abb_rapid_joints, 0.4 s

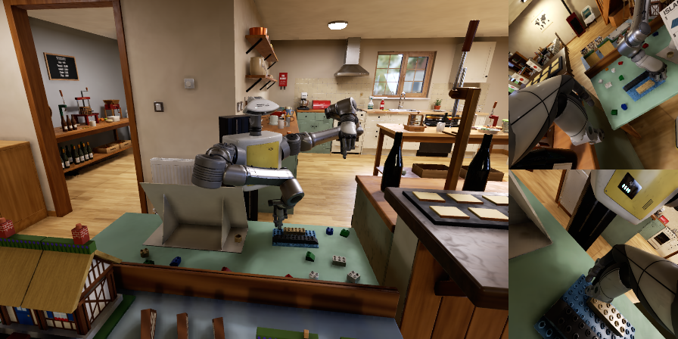R joints 86 60 -86 131 126 -63 -77, 386 -121 43, 0 0 -100, -89 46 0, 6, tips 17 40 134, 26 61 135, 7 62 135, -11 43 71. L joints 74 83 -27 137 107 -78 35, 462 200 340, 0 0 -100, -71 71 0, 34, tips 13 -16 134, 16 -85 135, 7 -47 80, -11 -44 71. Torso joints 552. Base. Camera 1141 -847 637, -75 58 -30, 61 79 0
T_ROB_R: MoveAbsJ [85.7,59.7,-86.0,131.2,125.9,-63.1,-77.5], vmax, fine, tool0;
T_ROB_R: g_MoveTo 5.8;
T_ROB_R: Set_thumb [16.7,39.5,134.5];
T_ROB_R: Set_index [25.9,61.3,135.1];
T_ROB_R: Set_middle [6.8,61.6,135.1];
T_ROB_R: Set_ring [-10.7,43.2,71.2];
T_ROB_L: MoveAbsJ [74.0,83.2,-27.0,137.4,107.4,-78.3,34.8], vmax, fine, tool0;
T_ROB_L: g_MoveTo 34.2;
T_ROB_L: Set_thumb [12.9,-15.7,133.7];
T_ROB_L: Set_index [16.4,-85.5,135.3];
T_ROB_L: Set_middle [7.0,-46.9,80.3];
T_ROB_L: Set_ring [-11.0,-43.8,71.1];
Set_torso [551.9];
Set_base [0.0,0.0,0.0];

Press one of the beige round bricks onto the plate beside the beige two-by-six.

T_ROB_R: MoveAbsJ [87.4,60.8,-83.8,131.5,128.8,-64.8,-76.9], vmax, fine, tool0;
T_ROB_R: g_MoveTo 40.5;
T_ROB_R: Set_thumb [13.4,20.9,133.6];
T_ROB_R: Set_index [25.9,80.5,135.2];
T_ROB_R: Set_middle [6.8,80.8,135.1];
T_ROB_R: Set_ring [-10.8,43.3,71.0];
T_ROB_L: g_MoveTo 34.0;
T_ROB_L: Set_thumb [13.0,-15.5,133.7];
T_ROB_L: Set_index [16.4,-85.6,135.3];
T_ROB_L: Set_middle [6.9,-46.9,80.4];
T_ROB_L: Set_ring [-11.1,-44.1,70.4];
